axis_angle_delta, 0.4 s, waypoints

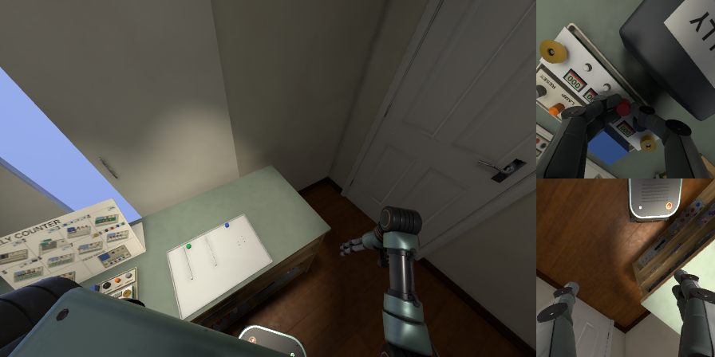R 452 -259 1014, 0 0 -100, 0 100 0, 126, tips 0 -75 146, 12 74 147, -12 74 147. L 73 684 832, 5 0 -100, -100 6 -5, 11, tips 0 14 145, 12 -13 146, -12 -15 146. Base. Head 14 46. Camera 130 19 1665, 68 16 -72, 23 -97 0

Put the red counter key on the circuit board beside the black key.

right position: 0.0 0.1 0.0
left position: 0.1 -0.1 -0.8; rotation: -0.93 -0.17 0.33 0.2; gripper: 0.0; thumb: 0.0 -2.9 -1.7; index: 0.0 2.3 -1.1; middle: 0.0 2.6 -1.3
base: 0.0 0.0 0.0
